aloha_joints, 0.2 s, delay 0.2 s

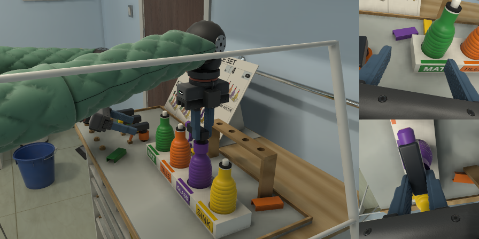R joints 102 44 -92 85 -82 96 -71, 886 -294 183, 0 0 -100, 93 37 0, 21. L joints 85 22 -92 124 19 -107 -82, 714 -65 115, 91 11 -41, 11 -99 0, 78. Torso joints 569. Base. Camera 751 -970 498, 11 92 -38, 99 -12 0
[1.487, 0.385, -1.603, 2.166, 0.333, -1.866, -1.428, 0.71, 1.774, 0.768, -1.612, 1.484, -1.438, 1.676, -1.231, 0.19, 0.569, 0.000, 0.000, 0.000]

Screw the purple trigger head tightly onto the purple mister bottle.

[1.485, 0.208, -1.597, 1.969, 0.334, -1.843, -1.438, 0.71, 1.752, 0.769, -1.582, 1.488, -1.454, 1.692, -2.096, 0.00, 0.571, 0.000, 0.000, 0.000]
